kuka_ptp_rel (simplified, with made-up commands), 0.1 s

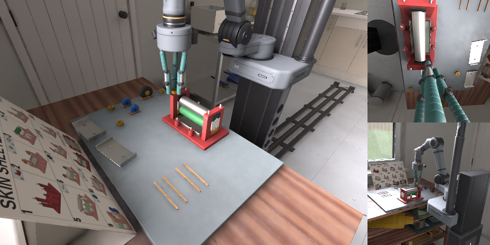R joints 9 -11 14 112 -17 63 -150, 528 -8 149, 0 0 -100, 70 71 1, 24. Torso joints 744. Base. Camera 914 474 467, -54 -60 -60, -76 65 3

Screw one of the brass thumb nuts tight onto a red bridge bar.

PTP_REL {A1 -1.54, A2 2.23, A3 -0.15, A4 0.23, A5 -0.04, A6 -0.15, A7 10.90}
GRIP(13.5)
